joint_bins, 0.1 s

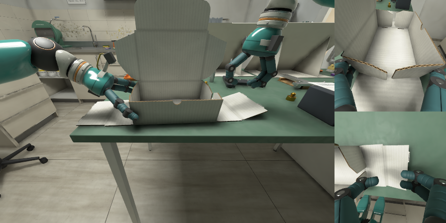R joints 68 46 -37 77 72 -101 121, 556 -231 74, 1 11 -99, 8 -99 -11, 42, tips 0 -31 129, 12 28 130, -12 27 130. L joints 49 44 -35 82 104 -62 28, 528 87 35, 9 -82 -56, -99 -11 0, 126, tips 0 88 137, 12 -86 140, -12 -83 141. Torso joints 476. Base. Head 0 32. Camera 198 0 201, 85 0 -52, 0 -100 0

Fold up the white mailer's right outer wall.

123 129 129 125 128 133 121 90 128 128 128 128 128 128 128 128 128 128 128 128 128 128 128 128 255 128 128 128 128 128 128 128 128 128 128 128 128 128 128 128
